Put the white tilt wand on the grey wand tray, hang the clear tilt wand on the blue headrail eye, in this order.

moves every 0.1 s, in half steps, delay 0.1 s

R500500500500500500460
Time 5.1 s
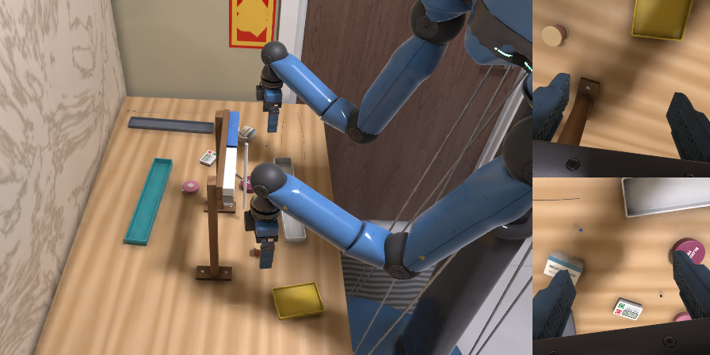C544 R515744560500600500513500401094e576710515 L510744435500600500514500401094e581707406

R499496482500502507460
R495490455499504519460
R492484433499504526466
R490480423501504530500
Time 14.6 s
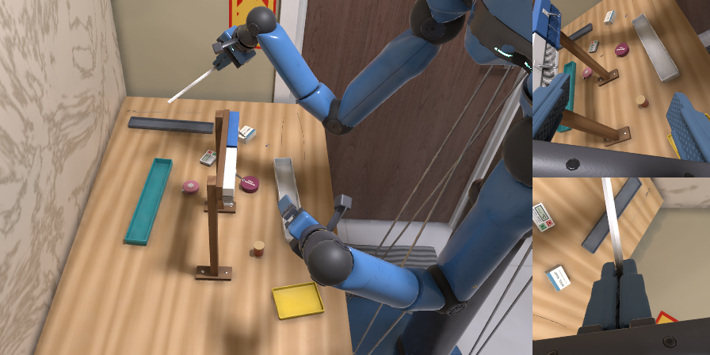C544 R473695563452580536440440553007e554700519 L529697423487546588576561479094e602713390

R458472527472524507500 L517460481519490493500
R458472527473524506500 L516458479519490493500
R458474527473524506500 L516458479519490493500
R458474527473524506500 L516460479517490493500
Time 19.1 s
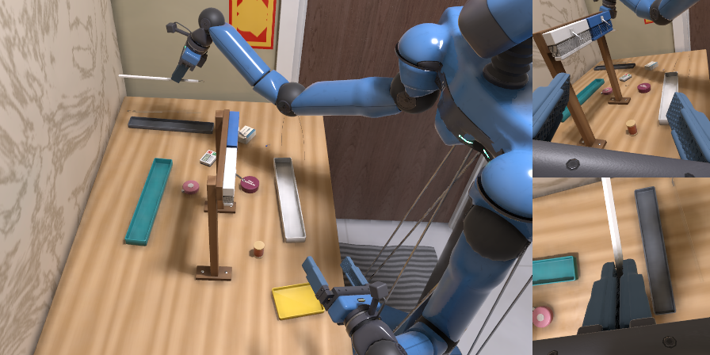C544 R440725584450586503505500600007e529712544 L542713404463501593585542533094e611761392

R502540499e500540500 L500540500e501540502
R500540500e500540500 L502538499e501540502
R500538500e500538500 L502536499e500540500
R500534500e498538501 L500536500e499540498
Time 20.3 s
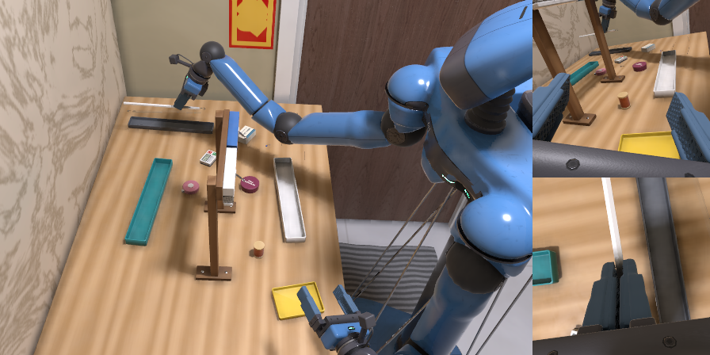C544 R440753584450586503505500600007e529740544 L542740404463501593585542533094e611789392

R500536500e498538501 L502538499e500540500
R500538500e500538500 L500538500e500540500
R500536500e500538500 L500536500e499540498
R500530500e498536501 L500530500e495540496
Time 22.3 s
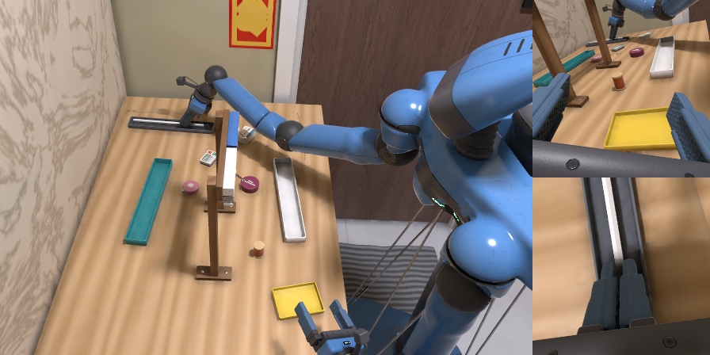C544 R441782600449586503506500600007e532750551 L542753404463501593585542533094e610803391

hold
hold
hold
R502500499500500500510
R500500500500500500509
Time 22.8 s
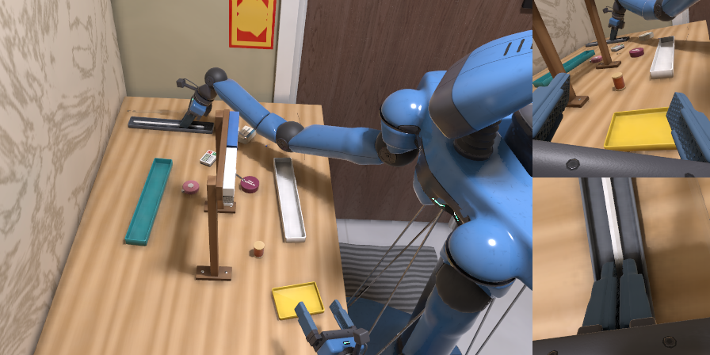C544 R441783600449586503506500600007e532751551 L542753404463501593585542533094e610803391

R500500500
hold
R502490499
R500474500
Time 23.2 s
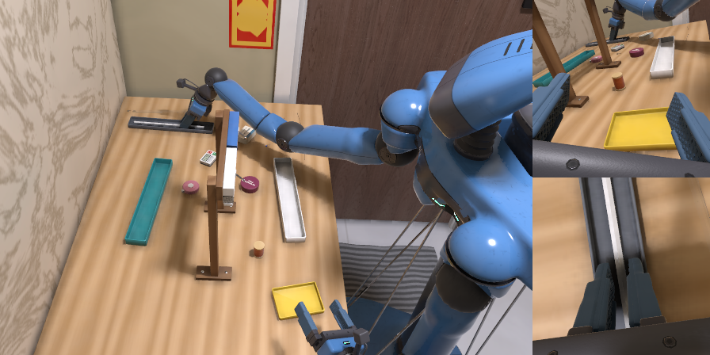C544 R441783600449586503506500600017e532751551 L542753404463501593585542533094e610803391

R500454500
R500438500
R500444500
R500472500
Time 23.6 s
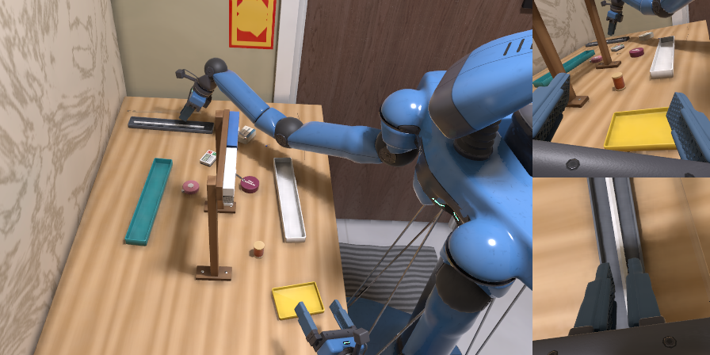C544 R441772600449586503506500600016e531747552 L542753404463501593585542533094e610803391

hold
R500502500
hold
hold
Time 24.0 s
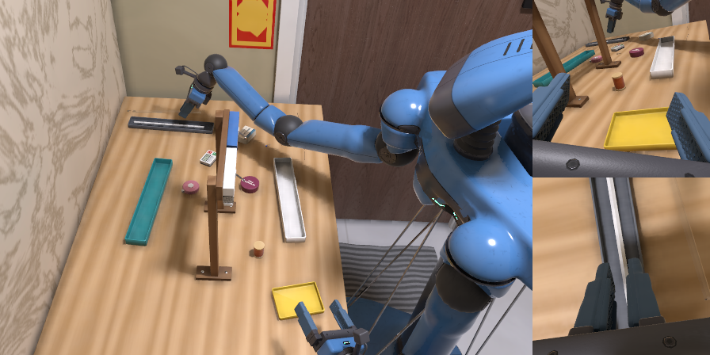C544 R441771600449586503506500600016e531746552 L542753404463501593585542533094e610803391

hold
R515502530501496513510
R529504562501492525500
R536506574499492531500
R535506572499492531500
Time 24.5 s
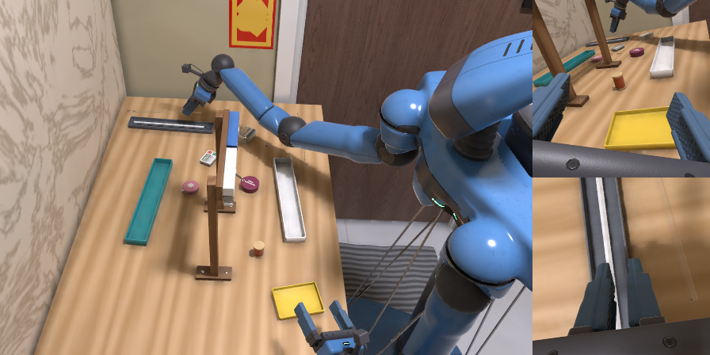C544 R444771606442581502503500600023e535749555 L542754404463501593585542533094e610803391

R534506571499492531500
R531502565501492530500
R521500541501494518500
hold
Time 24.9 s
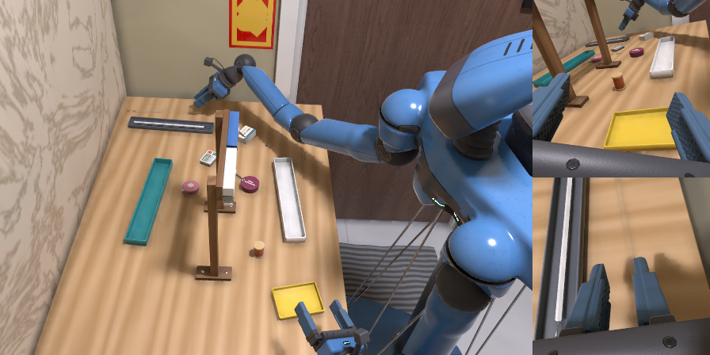C544 R452772623424565497496500600026e546751564 L542753404463501593585542533094e610803391

hold
hold
hold
R487526498
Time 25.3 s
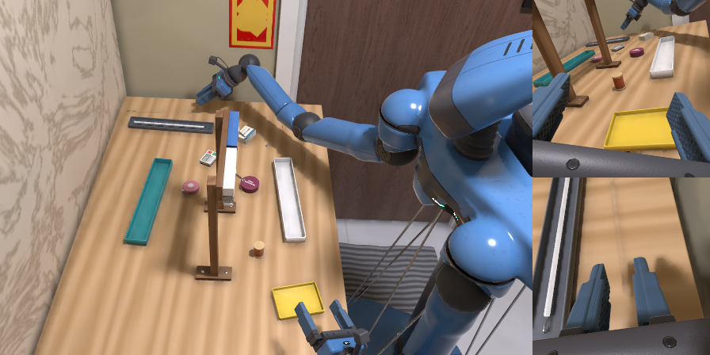C544 R452772623423564496495500600026e546751564 L542753404463501593585542533094e610803391

R479548496
R481546495
R490534499
R497524499
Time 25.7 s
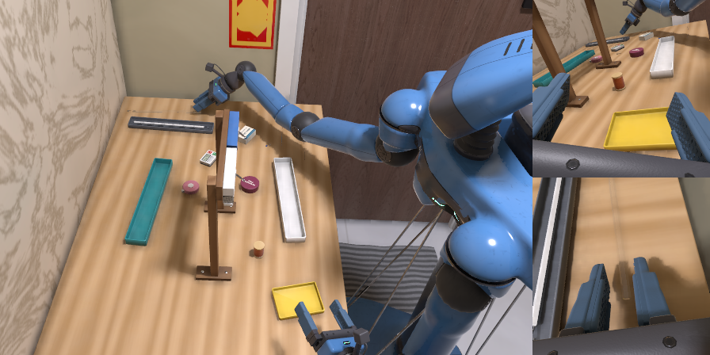C544 R449781623423564496495500600026e545750564 L542753404463501593585542533094e610803391

R500514500
R500506500
hold
hold
R500502500500500500494
